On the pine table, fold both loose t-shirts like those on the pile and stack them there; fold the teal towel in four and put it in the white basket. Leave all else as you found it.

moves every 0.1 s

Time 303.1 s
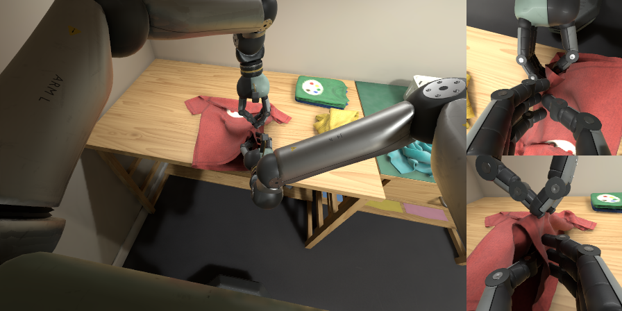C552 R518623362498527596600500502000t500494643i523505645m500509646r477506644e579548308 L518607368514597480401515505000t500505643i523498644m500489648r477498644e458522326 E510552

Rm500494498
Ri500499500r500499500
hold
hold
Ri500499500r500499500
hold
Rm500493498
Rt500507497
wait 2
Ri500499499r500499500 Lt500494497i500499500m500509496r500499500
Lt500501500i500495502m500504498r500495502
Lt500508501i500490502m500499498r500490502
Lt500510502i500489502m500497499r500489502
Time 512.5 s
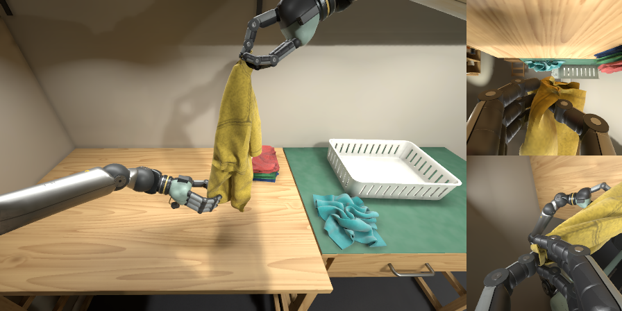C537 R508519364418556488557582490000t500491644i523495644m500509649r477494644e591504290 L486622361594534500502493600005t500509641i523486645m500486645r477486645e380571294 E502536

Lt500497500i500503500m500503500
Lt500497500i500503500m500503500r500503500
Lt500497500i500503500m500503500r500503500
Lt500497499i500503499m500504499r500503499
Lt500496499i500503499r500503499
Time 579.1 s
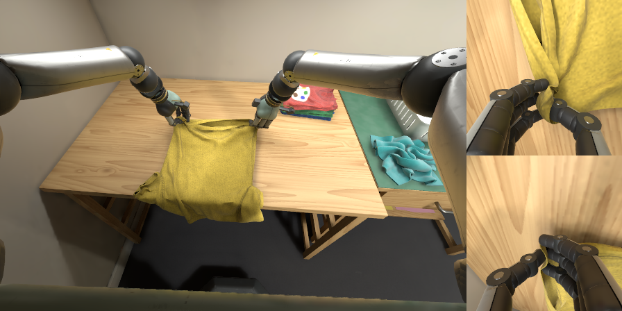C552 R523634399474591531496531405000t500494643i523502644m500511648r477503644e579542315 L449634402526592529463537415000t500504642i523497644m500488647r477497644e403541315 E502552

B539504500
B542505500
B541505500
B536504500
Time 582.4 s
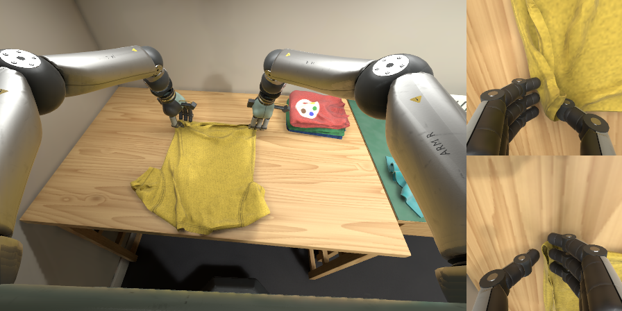C553 R523640402487596525496524403012t500484645i523514647m500514647r477514647e563545318 L449640405515596523467527410012t500516645i523486646m500486647r477486646e416544320 E502552

hold
hold
Rt500498500i500501500m500502500r500502500 Lt500502500i500498500m500498500r500498500
Rt500496500i500504500m500504500r500504500 Lt500504500i500496500m500496500r500496500
hold
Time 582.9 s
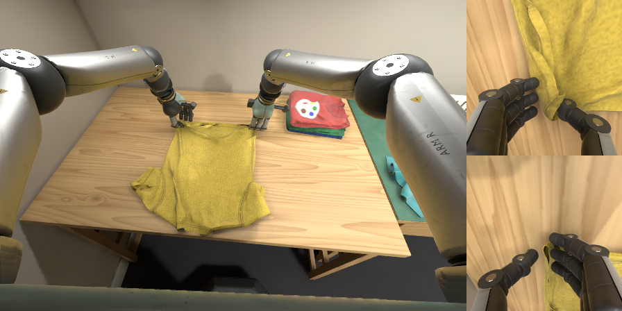C553 R523640402487596525496524403017t500482645i523516647m500516647r477516647e563545318 L449640405515596523467527410017t500518645i523483646m500484647r477484646e416544320 E502552

hold
Ri500501500
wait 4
R501499498
hold
hold
R501499498
hold
B501500500
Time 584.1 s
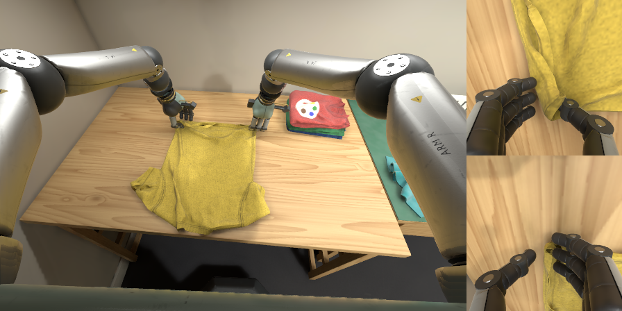C553 R523640402487596525496524403022t500479645i523519647m500519647r477519647e563545318 L449640405515596523467527410022t500521645i523481646m500481647r477481646e416544320 E502552

B507501500
R501499498 B518502500
B529502500
B534502500
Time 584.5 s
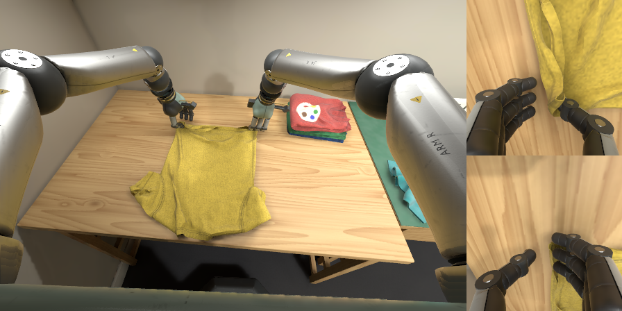C552 R523639403487596525496525403022t500479645i523519647m500519647r477519647e563545320 L449640406515596523467527410022t500521645i523481646m500481647r477481646e417544322 E502552

B533503500
B526503500
B514501500
hold
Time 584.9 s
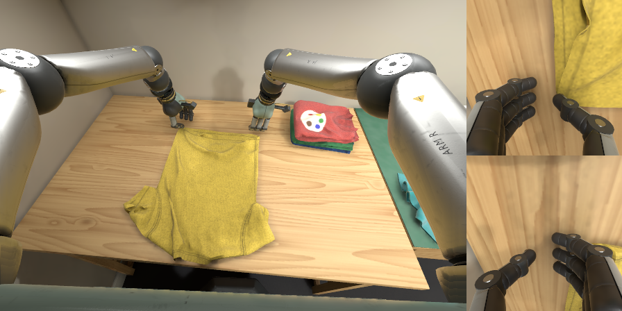C553 R523640401487596524496524403022t500479645i523519647m500519647r477519647e564544316 L449641404515596523467526409022t500521645i523481646m500481647r477481646e416543318 E502552

hold
hold
hold
hold
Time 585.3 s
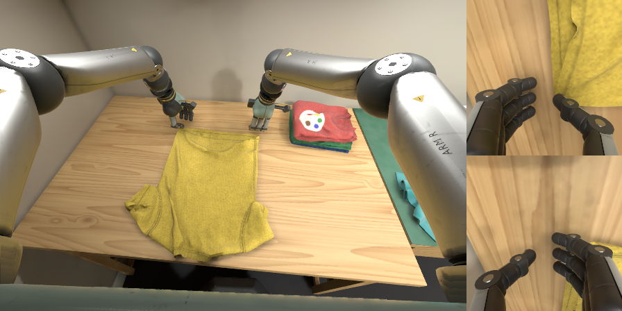C552 R523639402487596525496525403022t500479645i523519647m500519647r477519647e563545319 L449640405515596523467527410022t500521645i523481646m500481647r477481646e416544321 E502552

hold
hold
hold
hold
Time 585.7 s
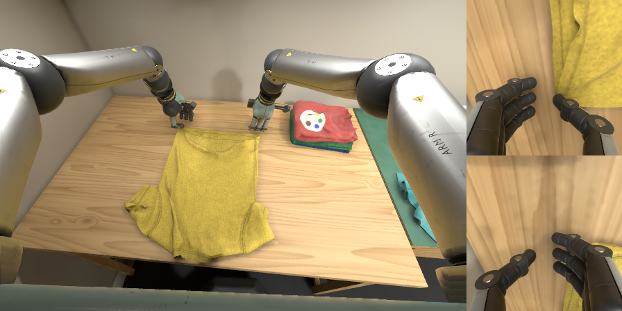C553 R523640402487596525496524403022t500479645i523519647m500519647r477519647e563545318 L449640405515596523467527410022t500521645i523481646m500481647r477481646e416544320 E502552

hold
R500497498500501500500 L501498499500501500500r500499500
R500486497500505501500t500499500i500501500m500501500r500501500 L502488496500504501500t500501500i500499500m500499500
R499474495500509501500 L502477494500508501500m500498500r500498500
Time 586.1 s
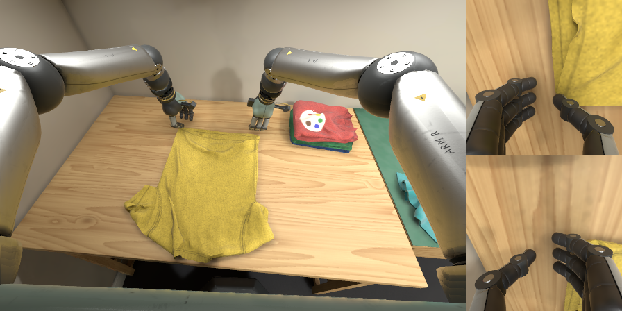C553 R523638401487596525492524403022t500479645i523519647m500519647r477519647e564543318 L450639404515596523464527410022t500521645i523481646m500481647r477481646e416542320 E502552

R499468494499511501500t500498500i500502500m500502500r500502500 L503473493500510501500
R499469494499512501500 L504474493500510501500t500502500i500498500
R499476495499513502500 L504480493500511501500m500499500
R500483495499513502500t500499500i500501500m500501500r500501500 L505486492500511501500m500499500r500499500
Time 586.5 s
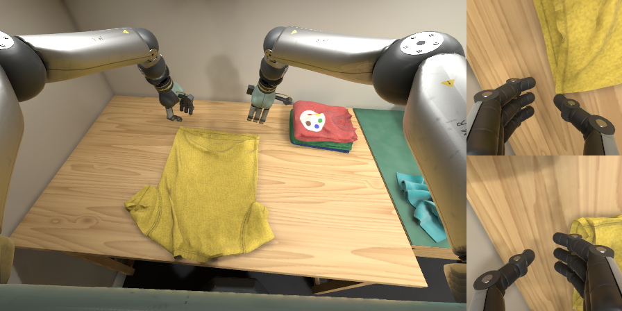C553 R522625400490596526475523406025t500478645i523521647m500521647r477521647e566537318 L451628402517596520450526417026t500522645i523479647m500479647r477479646e414535319 E502552

R502487496499513501500t500499500m500501500 L505489491500511502500
R503488496499513502500t500499500i500501500m500501500r500501500 L506491490500511502500t500501500i500499500m500499500r500498500
R505489496499513502500t500499500i500501500m500501500r500501500 L507491489500512501500r500499500
R507489496499514502500t500499500m500501500 L508491487499512501500t500501500i500499500m500499500r500499500
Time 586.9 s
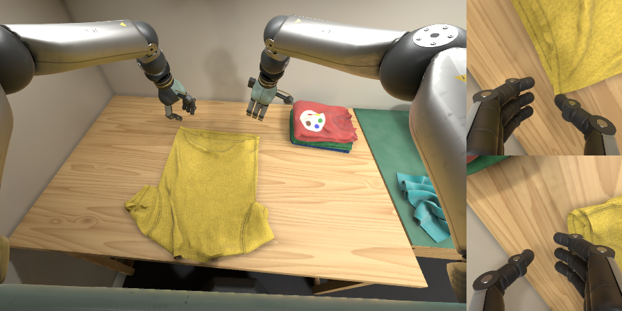C553 R524620399492596526456521413027t500477645i523522647m500522647r477522647e567535317 L454624398518597518436525427028t500523645i523478647m500478647r477478646e413531317 E502552

R507489496499515501500t500499500i500501500m500501500r500501500 L509491486500512501500t500501500
R508489496499515501500t500499500 L510492485500513502500t500502500i500499500m500498500r500499500
R509490496499515502500t500498500i500501500m500501500r500502500 L510493484500514502500i500499500
R511491497499516502500t500499500r500501500 L512493483500514502500i500499500r500499500
